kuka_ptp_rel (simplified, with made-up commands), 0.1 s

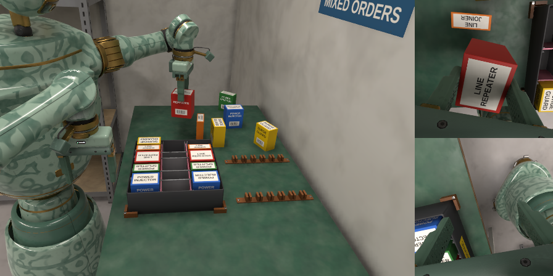R joints 98 24 -78 124 -133 125 105, 381 -58 128, 1 0 -100, -76 -64 -1, 86. L joints -60 85 96 139 157 -135 121, 310 378 185, 0 1 -100, 42 -91 -1, 57. Torso joints 227. Base. Camera 892 -378 558, -46 74 -49, 83 55 5

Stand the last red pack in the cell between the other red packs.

R: PTP_REL {A1 0.60, A2 -0.04, A3 0.17, A4 0.01, A5 0.47, A6 0.13, A7 0.05}
L: PTP_REL {A1 11.23, A2 6.83, A3 -12.26, A4 -1.23, A5 -2.31, A6 5.05, A7 3.61}
L: GRIP(52.3)
SET_torso({t1 -3.1})
